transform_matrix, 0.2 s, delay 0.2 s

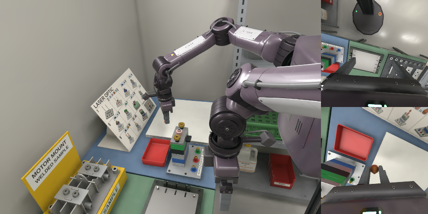R 526 -367 122, 1 0 -100, 31 -95 0, 24. L 323 131 303, 0 0 -100, 0 100 0, 110. Base. Camera 387 491 782, 15 -82 -56, -99 -12 -9
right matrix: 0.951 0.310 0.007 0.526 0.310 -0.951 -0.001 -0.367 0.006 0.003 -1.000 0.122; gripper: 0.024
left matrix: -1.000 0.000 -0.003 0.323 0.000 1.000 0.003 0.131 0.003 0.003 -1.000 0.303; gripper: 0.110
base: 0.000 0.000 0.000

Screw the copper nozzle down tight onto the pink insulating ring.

right matrix: 0.810 0.587 0.005 0.493 0.587 -0.810 0.003 -0.303 0.006 0.000 -1.000 0.191; gripper: 0.000
left matrix: -1.000 -0.001 -0.002 0.323 -0.001 1.000 0.002 0.131 0.002 0.002 -1.000 0.303
